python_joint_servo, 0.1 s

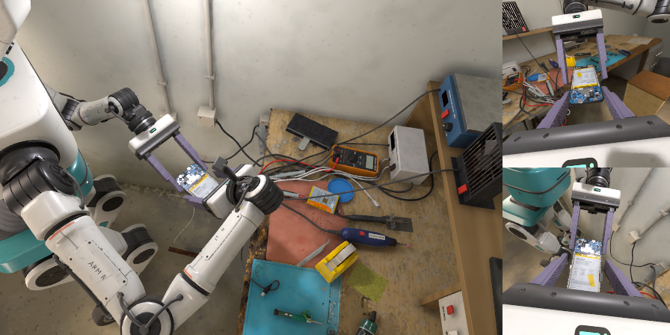R joints 20 74 -9 103 -59 98 -78, 347 -307 892, -14 67 -73, 98 22 1, 92. L joints 20 -8 -52 112 -148 66 -13, 338 -258 876, 19 -89 -41, -98 -21 1, 76. Torso joints 262. Camera 154 -689 1677, 35 39 -85, 80 -60 6
right.servo_j([0.349, 1.299, -0.161, 1.802, -1.022, 1.709, -1.364])
right.gripper.move(0.092)
left.servo_j([0.358, -0.137, -0.910, 1.954, -2.588, 1.148, -0.235])
left.gripper.move(0.076)
torso.move(0.262)

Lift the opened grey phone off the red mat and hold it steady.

right.servo_j([0.346, 1.306, -0.155, 1.798, -1.016, 1.708, -1.361])
left.servo_j([0.358, -0.137, -0.910, 1.955, -2.588, 1.148, -0.234])
left.gripper.move(0.066)
